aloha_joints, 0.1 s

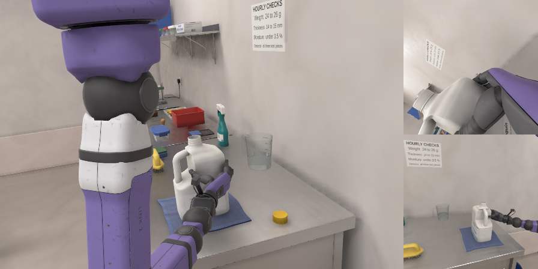R joints -50 -20 114 -5 5 97, 255 388 181, -4 98 20, 100 4 1, 93, tips 9 -10 122, 21 108 117, 5 109 122, -14 111 116, -29 104 97. Torso joints 359. Base. Camera -26 -522 579, 27 92 -29, 95 -30 -8
[-0.868, -0.345, 1.986, -0.088, 0.092, 1.691, 1.00, 0.009, -0.010, 0.122, 0.021, 0.108, 0.117, 0.005, 0.109, 0.122, -0.014, 0.111, 0.116, -0.029, 0.104, 0.097, 0.359, 0.000, 0.000, 0.000]

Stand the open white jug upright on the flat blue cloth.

[-0.872, -0.342, 1.959, -0.083, 0.120, 1.699, 0.96, 0.016, 0.043, 0.118, 0.021, 0.082, 0.123, 0.007, 0.090, 0.124, -0.014, 0.106, 0.118, -0.030, 0.099, 0.100, 0.360, 0.000, 0.000, 0.000]
